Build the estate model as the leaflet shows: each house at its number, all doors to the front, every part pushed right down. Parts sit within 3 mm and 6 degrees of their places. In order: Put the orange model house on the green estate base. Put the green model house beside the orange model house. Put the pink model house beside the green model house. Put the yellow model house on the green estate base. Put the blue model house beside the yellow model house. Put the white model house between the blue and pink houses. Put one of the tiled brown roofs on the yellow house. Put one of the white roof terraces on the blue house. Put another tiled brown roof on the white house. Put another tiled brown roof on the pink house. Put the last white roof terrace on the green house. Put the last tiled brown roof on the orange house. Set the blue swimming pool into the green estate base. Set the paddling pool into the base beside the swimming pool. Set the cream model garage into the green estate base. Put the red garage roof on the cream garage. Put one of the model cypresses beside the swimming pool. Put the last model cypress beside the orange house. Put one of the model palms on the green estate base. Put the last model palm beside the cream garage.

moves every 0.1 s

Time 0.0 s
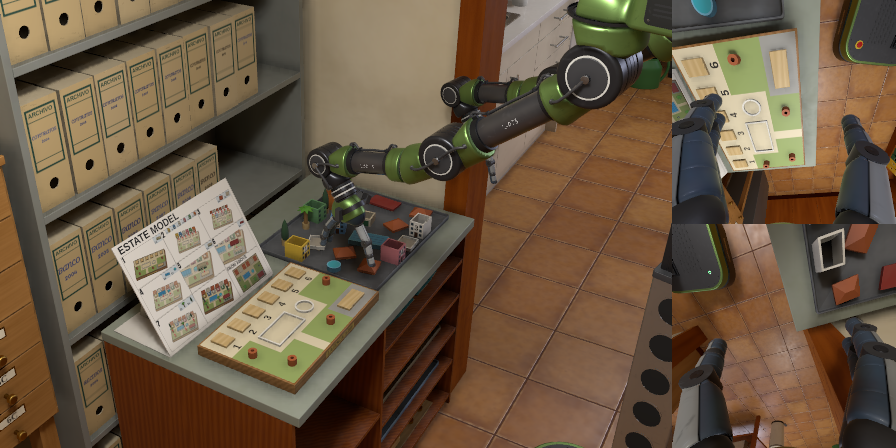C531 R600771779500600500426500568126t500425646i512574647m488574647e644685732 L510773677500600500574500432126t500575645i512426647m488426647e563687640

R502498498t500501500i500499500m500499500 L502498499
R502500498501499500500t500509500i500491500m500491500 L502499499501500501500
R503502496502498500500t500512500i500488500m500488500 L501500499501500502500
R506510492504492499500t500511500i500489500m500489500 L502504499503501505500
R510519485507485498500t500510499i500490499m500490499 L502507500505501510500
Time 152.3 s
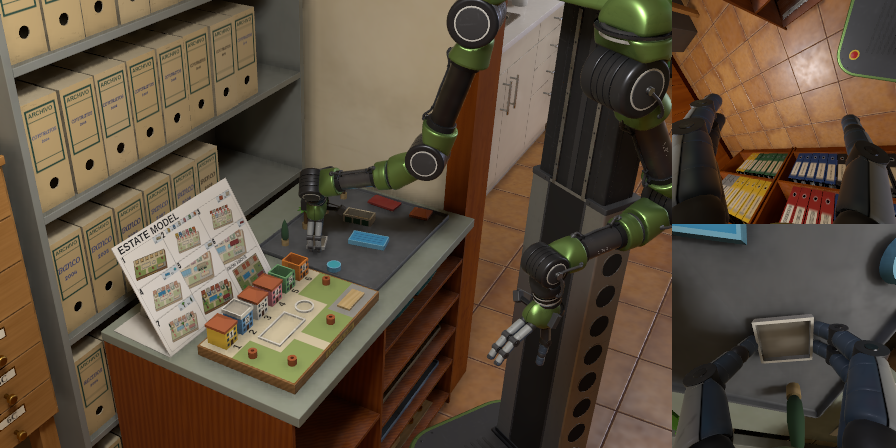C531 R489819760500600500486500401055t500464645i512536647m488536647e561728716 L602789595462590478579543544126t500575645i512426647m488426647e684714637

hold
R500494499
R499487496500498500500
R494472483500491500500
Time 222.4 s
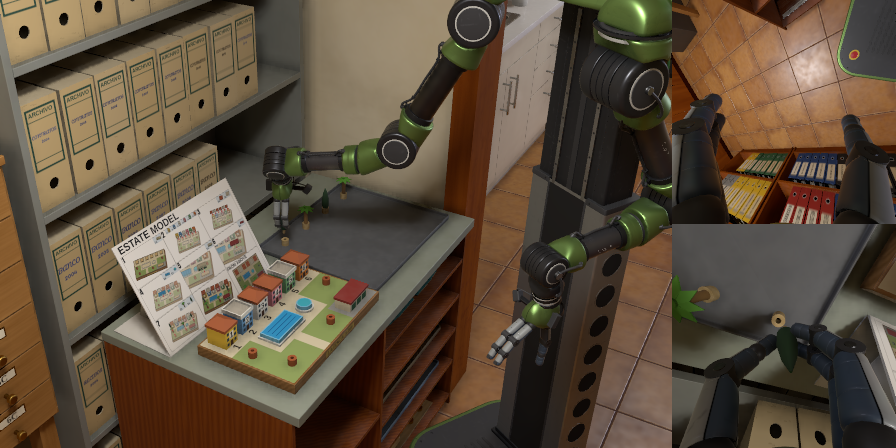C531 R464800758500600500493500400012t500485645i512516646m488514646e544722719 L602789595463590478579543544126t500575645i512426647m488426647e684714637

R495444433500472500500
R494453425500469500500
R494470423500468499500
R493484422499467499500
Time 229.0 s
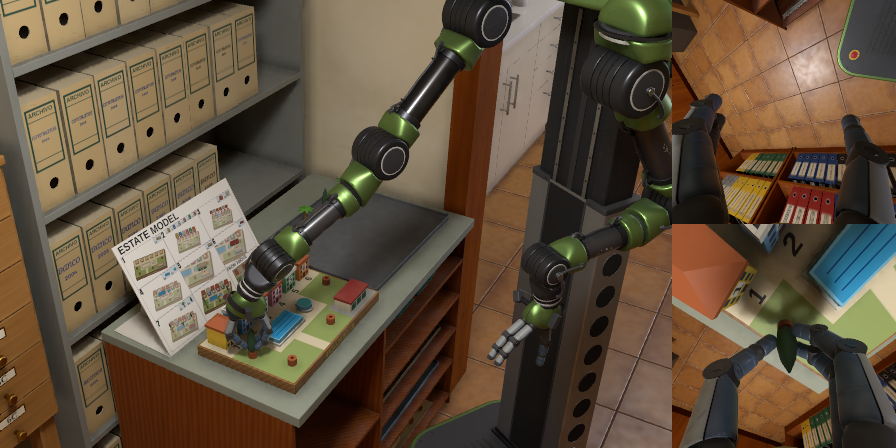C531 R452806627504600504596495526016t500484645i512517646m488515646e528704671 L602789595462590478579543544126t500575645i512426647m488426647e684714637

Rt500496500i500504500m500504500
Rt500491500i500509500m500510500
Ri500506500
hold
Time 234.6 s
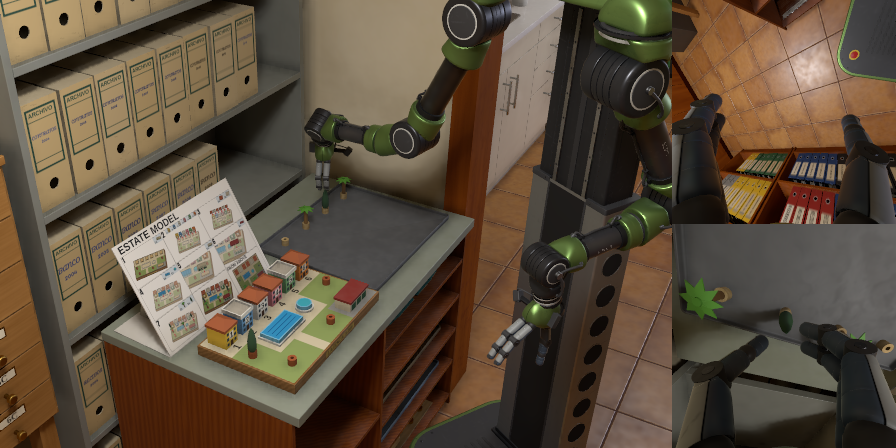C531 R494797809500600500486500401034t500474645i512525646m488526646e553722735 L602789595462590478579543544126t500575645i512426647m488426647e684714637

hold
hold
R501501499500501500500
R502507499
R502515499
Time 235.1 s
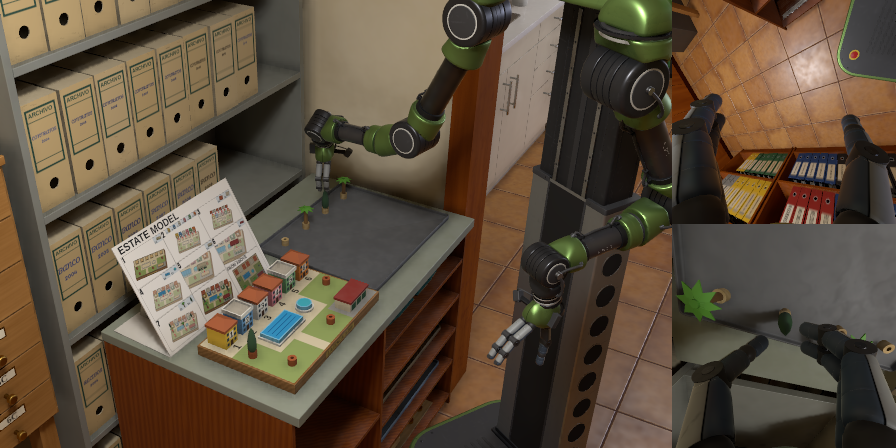C531 R494798809500600500485500401034t500474645i512525646m488526646e553722735 L602789595462590478579543544126t500575645i512426647m488426647e684714637

R502529499
R501539500
R501536499
R501526499
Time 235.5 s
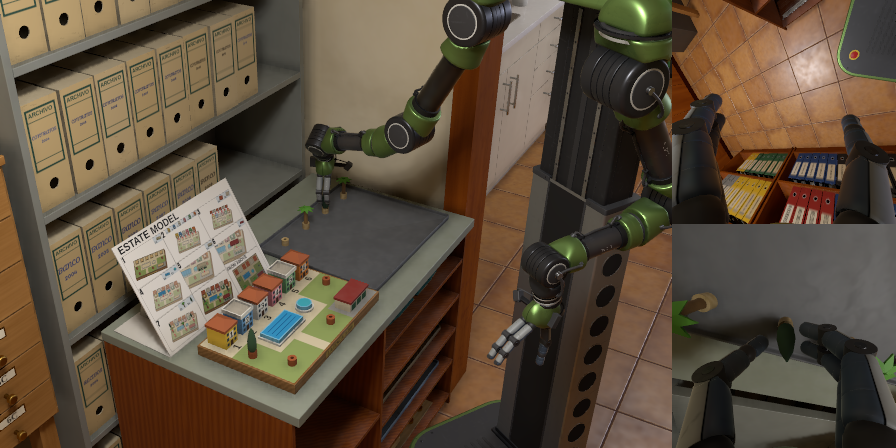C531 R494810809500600500485500401034t500474645i512525646m488526646e550720738 L602789595462590478579543544126t500575645i512426647m488426647e684714637

R501513499
hold
hold
hold
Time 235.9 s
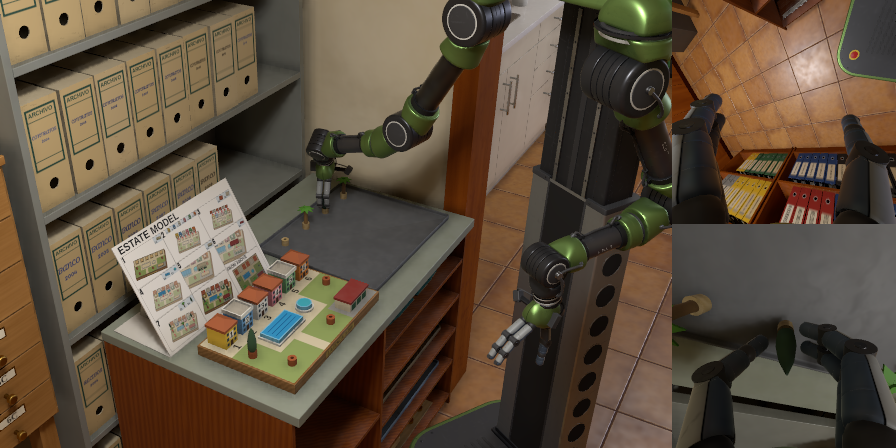C531 R494813809500600500485500401034t500474645i512525646m488526646e549719739 L602789595462590478579543544126t500575645i512426647m488426647e684714637

Rt500503500i500497500m500497500
Rt500511500i500489500m500489500
Ri500489500
Rt500510500i500490500m500489500
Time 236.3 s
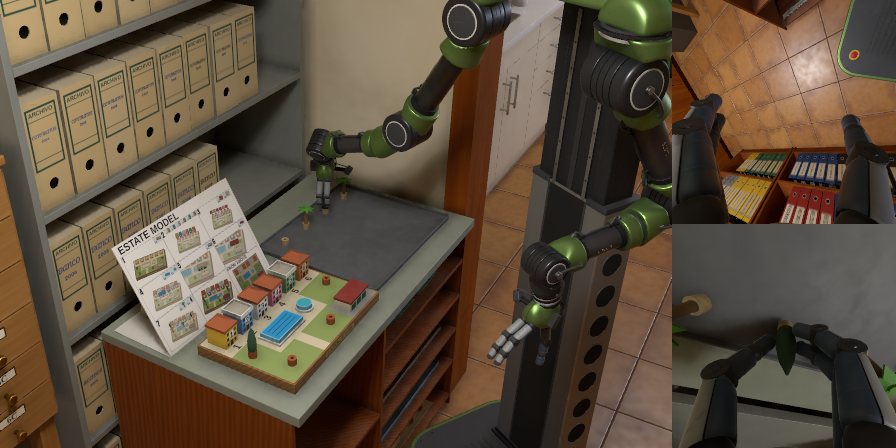C531 R494813809500600500485500401017t500483645i512516646m488517646e549719739 L602789595462590478579543544126t500575645i512426647m488426647e684714637

Rt500502499i500498499m500498499
Rt500505497i500496498m500497498
Rt500509496i500493497m500494497
hold
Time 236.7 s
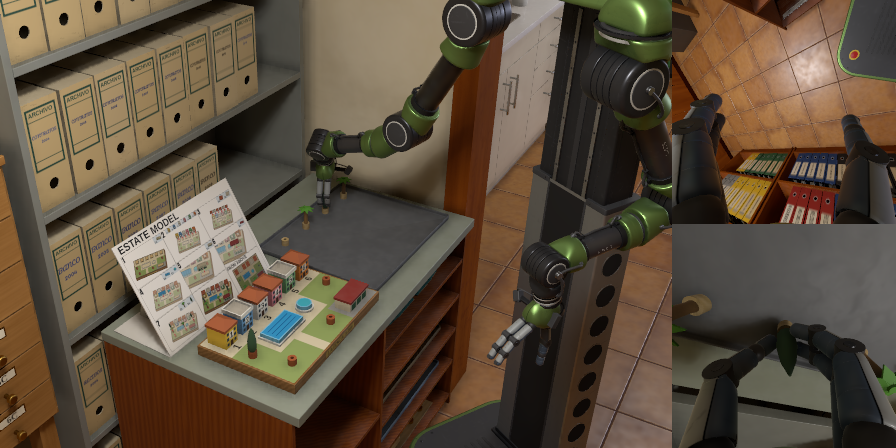C531 R494813809500600500485500401013t500485644i512515646m488516646e549719739 L602789595462590478579543544126t500575645i512426647m488426647e684714637

hold
Rm500493498
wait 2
R501494499
R500487498
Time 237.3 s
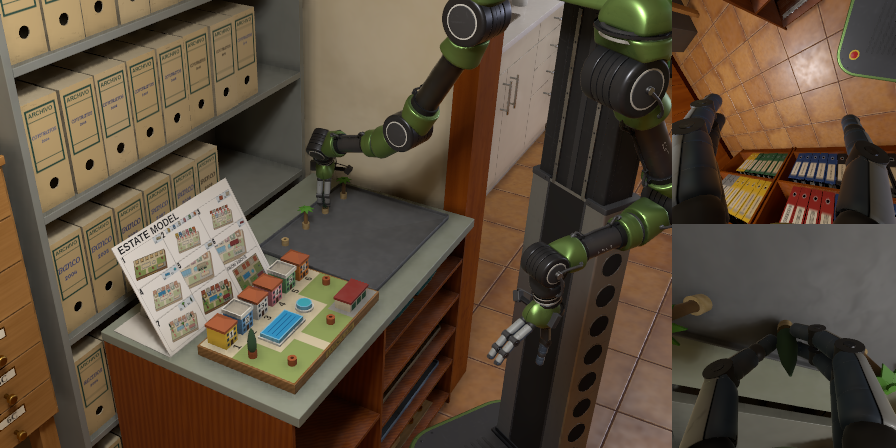C531 R494812809500600500485500401013t500485644i512515646m488516646e549719739 L602789595462590478579543544126t500575645i512426647m488426647e684714637

R500472494500498500500
R501461485500496500500
R501459467500490500500
R502467449500484500500
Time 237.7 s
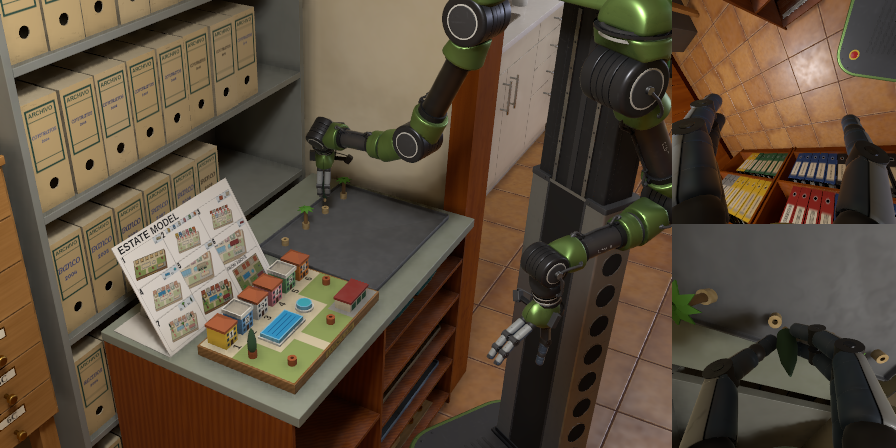C531 R494800802500600500492500400013t500485644i512515646m488516646e555724732 L602789595462590478579543544126t500575645i512426647m488426647e684714637

R501480434500479500500
R501490427500476500500
R501496425500475500500
R501499424500475500500
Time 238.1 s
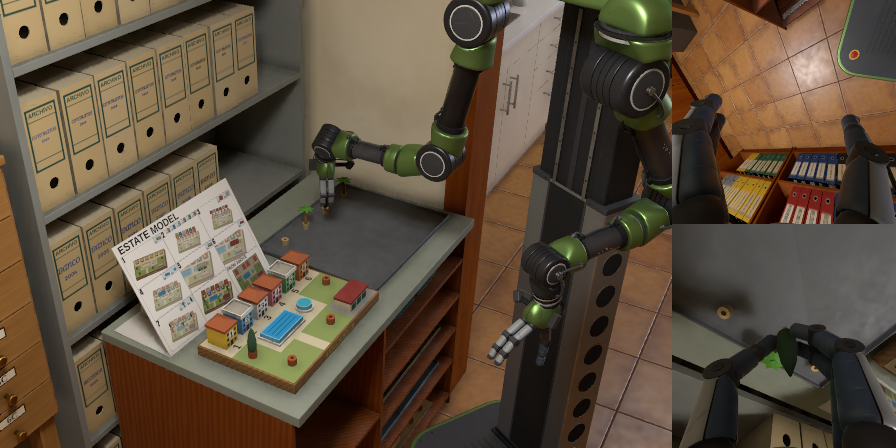C531 R494796778500600501519501402013t500485644i512515646m488516646e569729717 L602789595462590478579543544126t500575645i512426647m488426647e684714637

R501500424499475500500
R501500424499475500500
R501500424499475500500
R501500424499475500500
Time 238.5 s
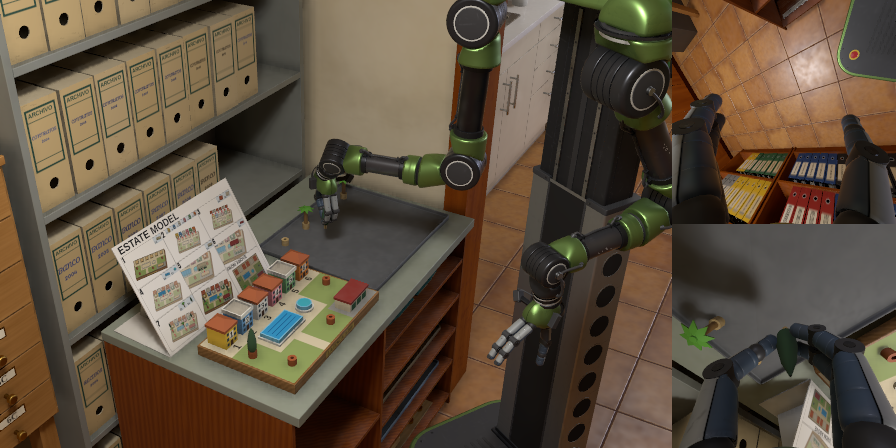C531 R495796753500600501547501412013t500485644i512515646m488516646e582731709 L602789595462590478579543544126t500575645i512426647m488426647e684714637

R501501424499475500500
R501501424499475500500
R501501424499475501500
R501500425499476501500
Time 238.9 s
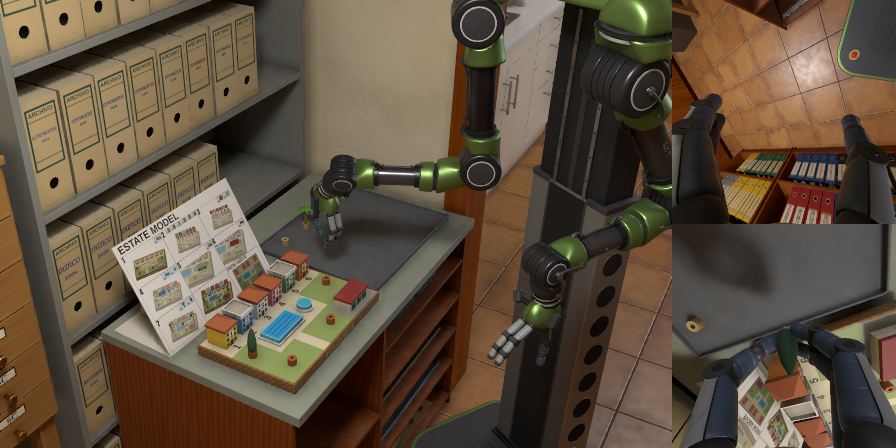C531 R495796730500600501568501426013t500485644i512515646m488516646e592730708 L602789595462590478579543544126t500575645i512426647m488426647e684714637

R500500427498476500500
R501501432498478500500
R500501447498483500500
R500503465499489500500
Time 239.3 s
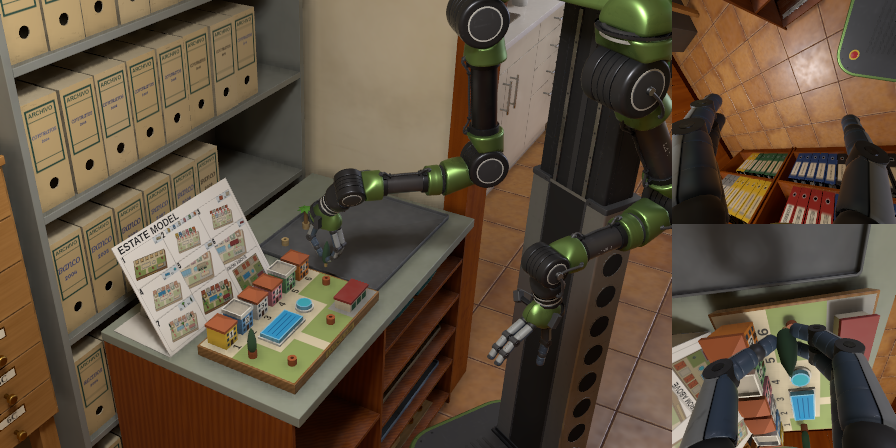C531 R495796706499600501585501447013t500485644i512515646m488516646e595730711 L602789595462590478579543544126t500575645i512426647m488426647e684714637

R500506482499494500500
R500510492
R500510498
R500508500
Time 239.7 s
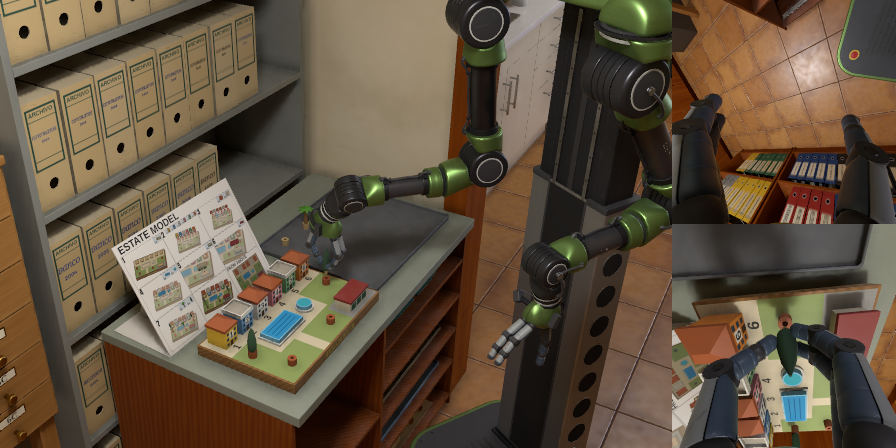C531 R495799703500600500587500451013t500485644i512515646m488516646e594730711 L602789595462590478579543544126t500575645i512426647m488426647e684714637

hold
R500503500
hold
hold
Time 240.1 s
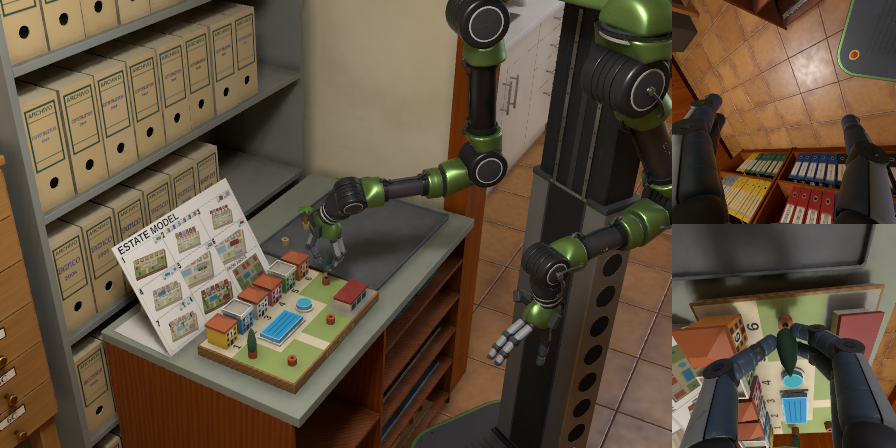C531 R495800703500600500587500450013t500485644i512515646m488516646e594730711 L602789595462590478579543544126t500575645i512426647m488426647e684714637

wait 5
R500500501
hold
hold
hold
hold
R501500500499500498500
R501501500499500496500
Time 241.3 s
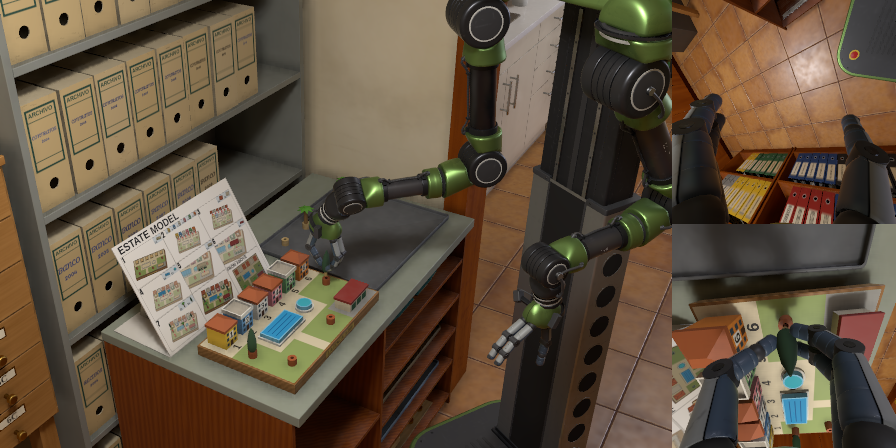C531 R495801703501600499587499450013t500485644i512515646m488516646e594730711 L602789595462590478579543544126t500575645i512426647m488426647e684714637

R500503500499500496500
R500505500
R501506500
R501506500
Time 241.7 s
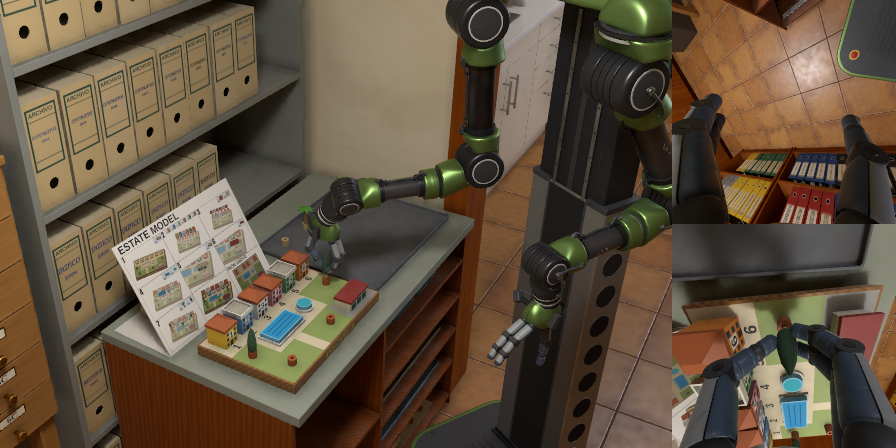C531 R495802703504600499587496450013t500485644i512515646m488516646e592730711 L602789595462590478579543544126t500575645i512426647m488426647e684714637

R501506500t500506498
R500506500
R500506500
R500507500
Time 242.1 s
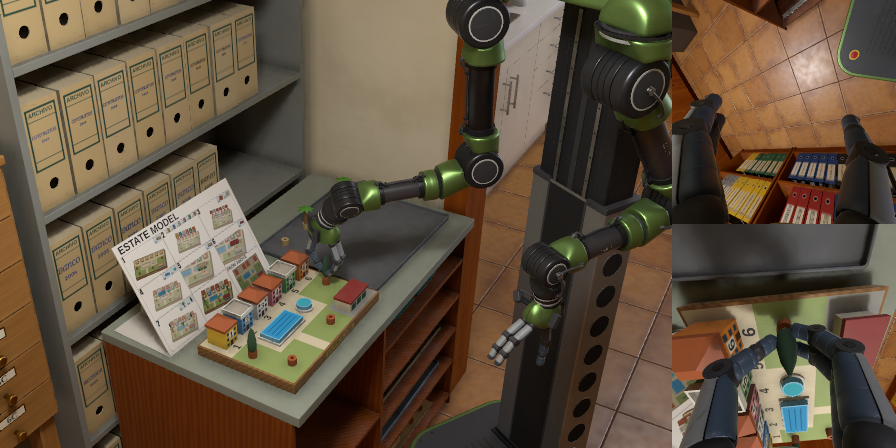C531 R495805703504600499587496450013t500485644i512515646m488515646e591730711 L602789595462590478579543544126t500575645i512426647m488426647e684714637

R500507500
R500506500
R501504500
hold
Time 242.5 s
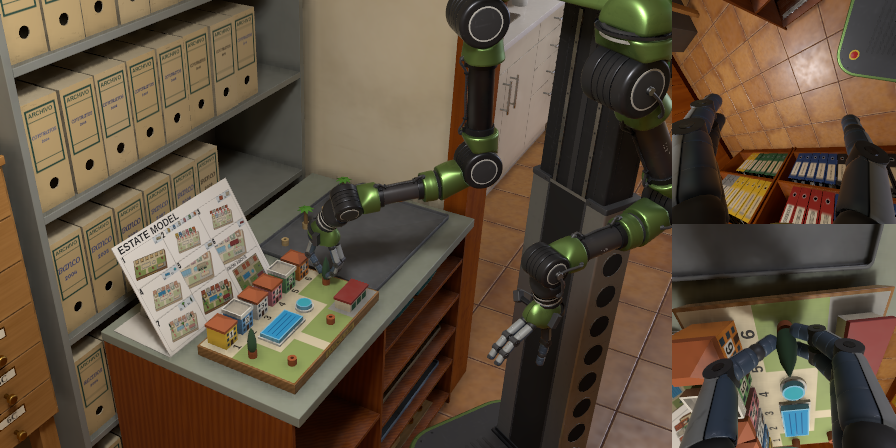C531 R495806703504600499587496450013t500485644i512515646m488515646e591730710 L602789595462590478579543544126t500575645i512426647m488426647e684714637

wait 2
Rt500503499i500497499m500497499
Rt500501500i500500501m500500501
Rt500499500i500502500m500502500
Rt500497500i500503500m500503500
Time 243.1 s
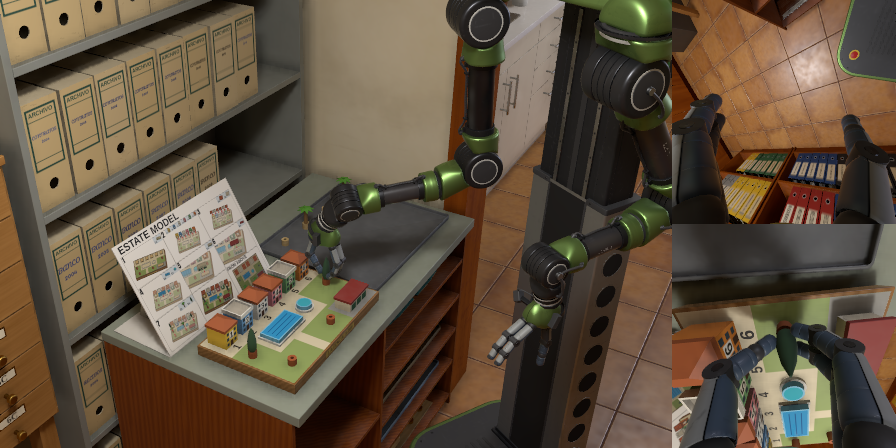C531 R495807703504600499587496450016t500483644i512516646m488517646e591730710 L602789595462590478579543544126t500575645i512426647m488426647e684714637

R500501500t500496500i500504500m500504500
Rt500492500i500508500m500507500
hold
Rt500494501i500506500m500505500
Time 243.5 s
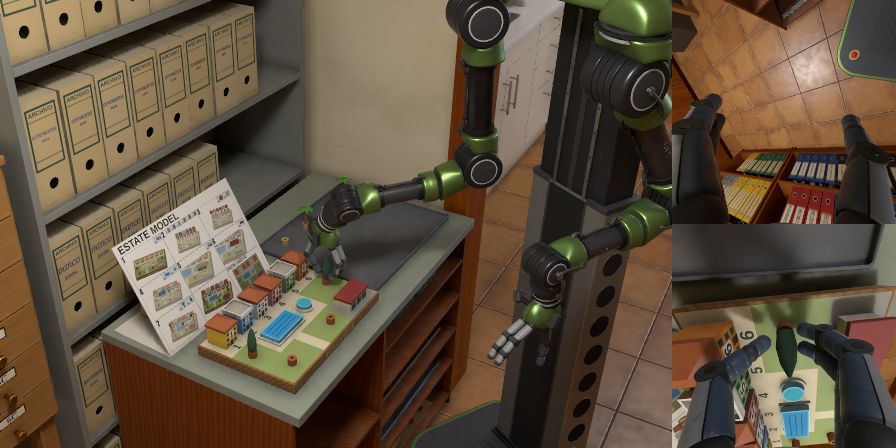C531 R495807703504600499587496450030t500476645i512523646m488523646e591730710 L602789595462590478579543544126t500575645i512426647m488426647e684714637

hold
hold
R500497500
R501492500
R501480500
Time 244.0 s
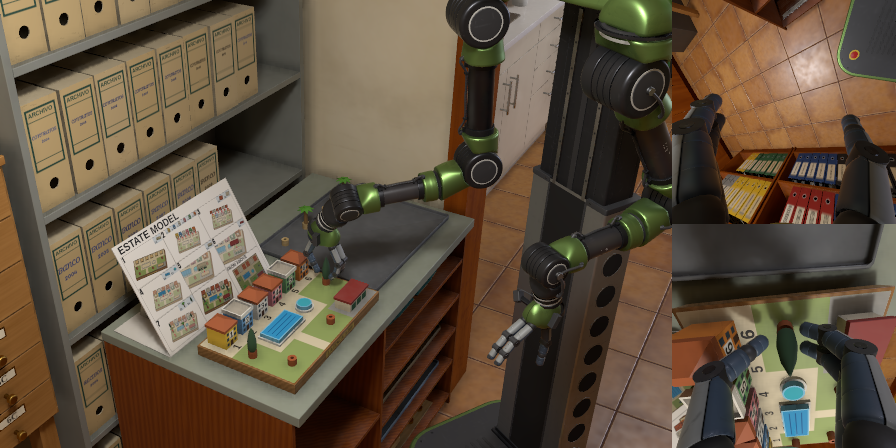C531 R495806703503600499587496450034t500474645i512525646m488525646e591730710 L602789595462590478579543544126t500575645i512426647m488426647e684714637

R501465500
R500456504500501500500
R499457509500502500500
R497468524500507500500t500491500i500509500m500509500
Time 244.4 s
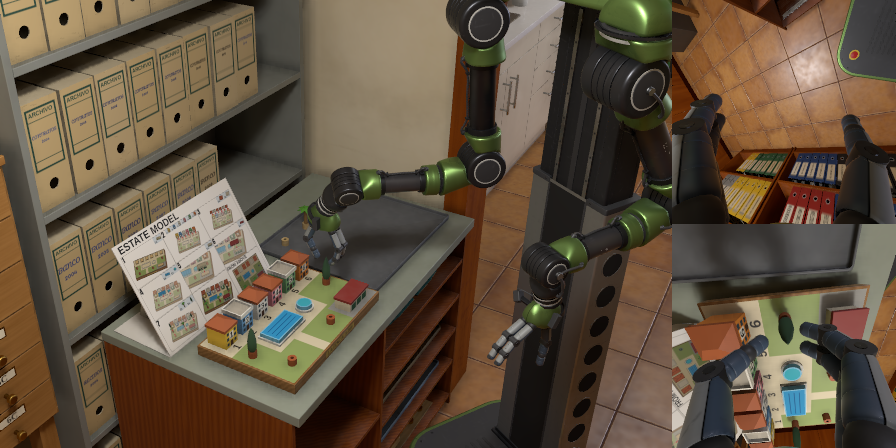C531 R495793704503600499586497450034t500474645i512525646m488525646e593730711 L602789595462590478579543544126t500575645i512426647m488426647e684714637

R493481543500512500500t500486500i500514500m500514500
R489492561501517500500
R487498571501520500500
R486500576501521500500t500497500
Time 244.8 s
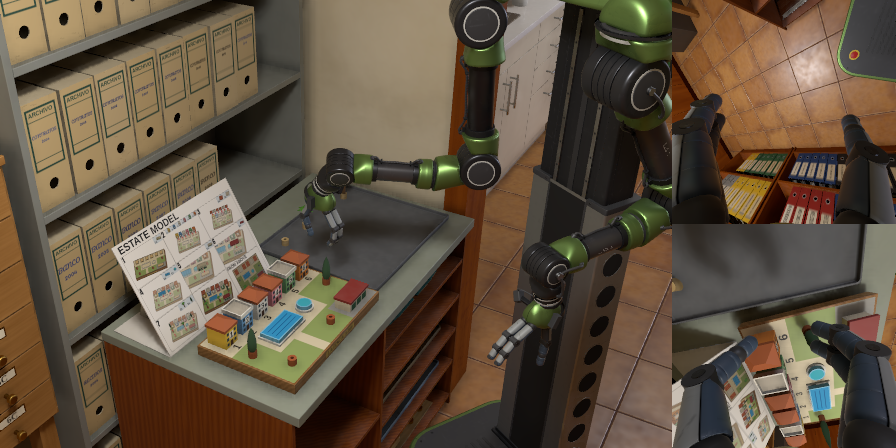C531 R492789721503600498577497436060t500461645i512538646m488538646e590730708 L602789595462590478579543544126t500575645i512426647m488426647e684714637

R487500578501522501500
R487499579502522501500
R487499579502523501500
R486499579502522500500
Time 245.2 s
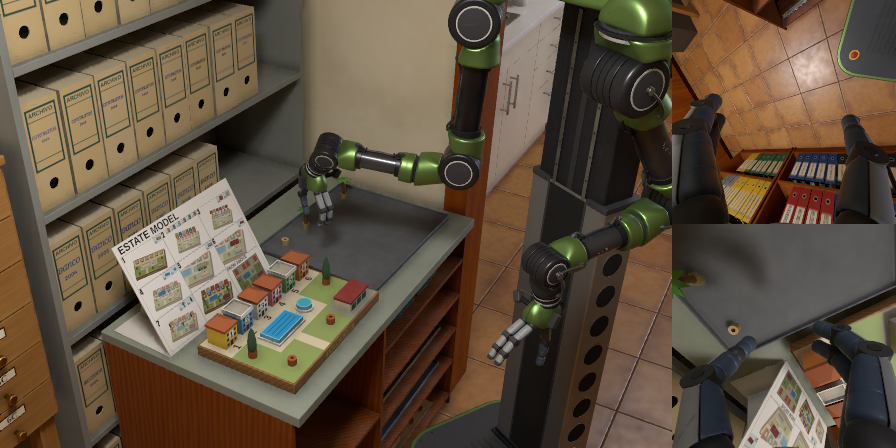C531 R487789747502600498558497418062t500460646i512539646m488538646e579730710 L602789595462590478579543544126t500575645i512426647m488426647e684714637

R486500579502522500500
R486500578502522500500
R487501575502521501500
R489508563502518501500
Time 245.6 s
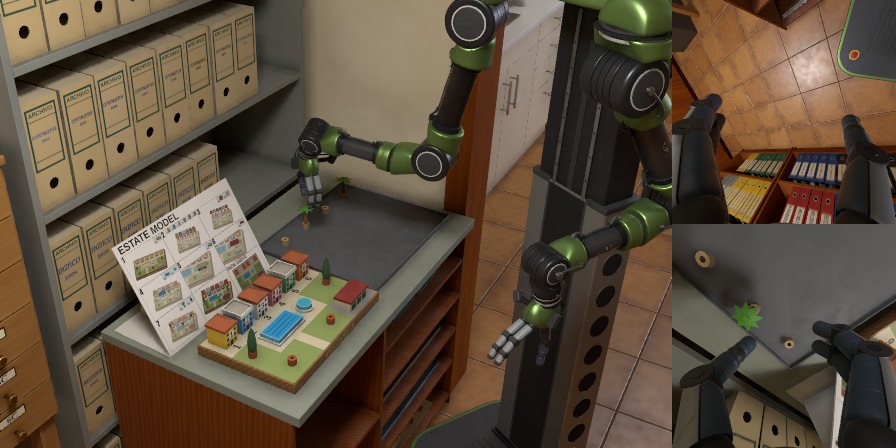C531 R482789774501600498535498406062t500460646i512539646m488538646e564728718 L602789595462590478579543544126t500575645i512426647m488426647e684714637

R493519545502513501500
R496526526501508500500
R499525511
R500518503
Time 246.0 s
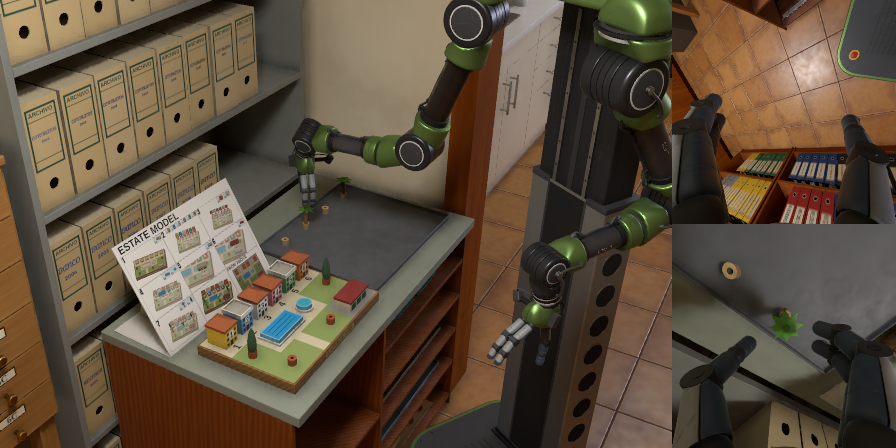C531 R479796786501600499523499403062t500460646i512539646m488538646e556725725 L602789595462590478579543544126t500575645i512426647m488426647e684714637

R501511500
R500505500
R501503500
hold
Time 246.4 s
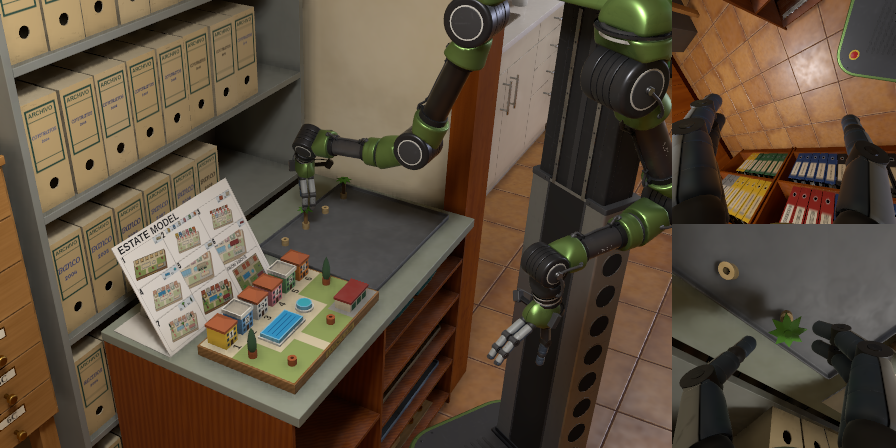C531 R479799786501600499523499403062t500460646i512539646m488538646e555725725 L602789595462590478579543544126t500575645i512426647m488426647e684714637

R501500499
hold
hold
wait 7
R500500499
